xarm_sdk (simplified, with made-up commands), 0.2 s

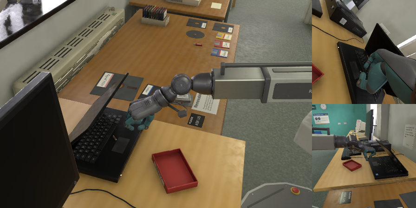R 414 665 86, 19 23 -96, 5 97 24, 3, tips 18 31 103, 19 62 104, 6 36 86, -9 31 78, -18 32 70. Camera -307 1030 813, 68 -42 -60, -48 -87 6
arm.set_servo_cartesian([413.5, 664.8, 85.6, 165.9, 9.9, 174.3])
arm.set_gripper_position(24)
arm.move_thumb(17.7, 31.4, 103.4)
arm.move_index(18.7, 62.3, 104.0)
arm.move_middle(6.0, 35.9, 86.1)
arm.move_ring(-8.9, 31.2, 78.2)
arm.move_little(-18.2, 32.1, 69.8)

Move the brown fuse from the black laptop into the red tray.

arm.set_servo_cartesian([425.6, 680.1, 72.3, 172.0, 8.5, 179.3])
arm.set_gripper_position(9)
arm.move_thumb(17.9, 31.9, 103.1)
arm.move_index(18.7, 61.6, 103.7)
arm.move_middle(6.0, 36.0, 86.6)
arm.move_ring(-9.0, 31.1, 77.2)
arm.move_little(-17.9, 32.2, 69.9)
